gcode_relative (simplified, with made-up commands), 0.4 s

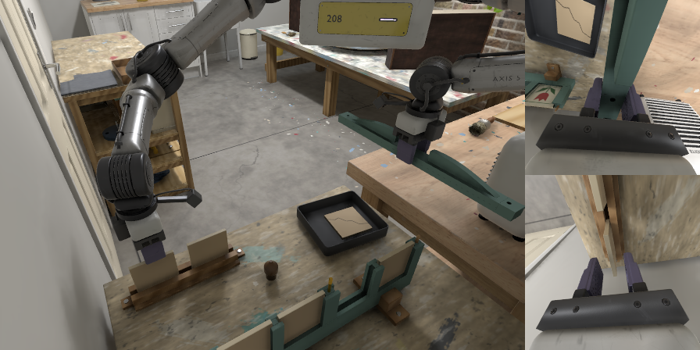R 592 -353 952, 0 1 -100, 71 70 1, 36. L 268 144 1033, 0 0 -100, -69 73 0, 32. Base. Camera 970 -24 1443, -79 -21 -58, -24 97 -2

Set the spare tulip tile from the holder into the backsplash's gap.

T1 G91 G1 X1.7 Y-5.2 Z0.9 A-0.1 B-0.2 C-0.2 S35.7
T2 G91 G1 X0.0 Y0.0 Z0.0 A0.0 B0.0 C0.0 S0.2
